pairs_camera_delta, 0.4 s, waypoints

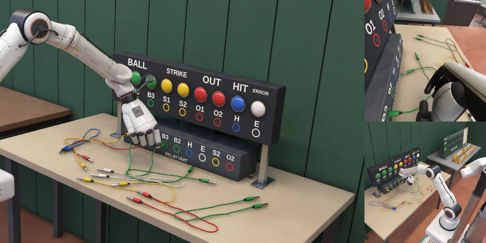R -111 87 1906, 18 75 64, 45 52 -73, 7, tips 24 46 155, 25 88 157, 9 61 103, -14 57 93, -31 56 82. Base. Camera 755, 7 -95 -30

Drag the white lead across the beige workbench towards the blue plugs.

position x=-17 y=+24 z=-43 rotation rx=-4.7 ry=+23.4 rz=+11.6 thumb thumb_x=-1 thumb_y=+0 thumb_z=+0 index index_x=+0 index_y=+0 index_z=+0 middle middle_x=+0 middle_y=+1 middle_z=+1 ring ring_x=+0 ring_y=+0 ring_z=+1 little little_x=+1 little_y=+0 little_z=+3 | base forward=+0 left=+0 turn_left=+0.0
